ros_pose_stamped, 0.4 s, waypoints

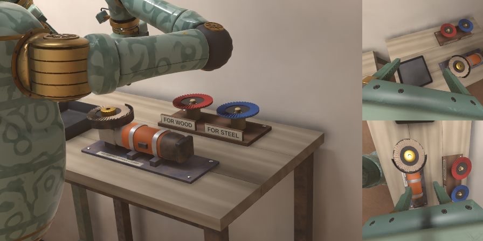R 461 -52 215, 18 10 -98, 98 7 19, 54. L 492 242 268, 54 -28 -79, -54 -84 -6, 110. Base. Camera -576 -980 645, 74 56 -38, 58 -81 -7
right_pose: {position: {x: 0.4608, y: -0.0517, z: 0.2150}, orientation: {x: 0.674, y: 0.731, z: 0.098, w: 0.035}}
right_gripper: {position: 0.0541}
left_pose: {position: {x: 0.4923, y: 0.2415, z: 0.2684}, orientation: {x: 0.906, y: -0.275, z: 0.315, w: 0.061}}
left_gripper: {position: 0.1100}
base: {forward: 0.0000, left: 0.0000, turn_left: 0.000}

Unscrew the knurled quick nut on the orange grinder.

right_pose: {position: {x: 0.4454, y: 0.0294, z: 0.1802}, orientation: {x: 0.846, y: 0.533, z: 0.004, w: 0.001}}
left_pose: {position: {x: 0.4922, y: 0.2415, z: 0.2683}, orientation: {x: 0.907, y: -0.274, z: 0.315, w: 0.063}}
base: {forward: -0.0002, left: 0.0001, turn_left: 0.000}
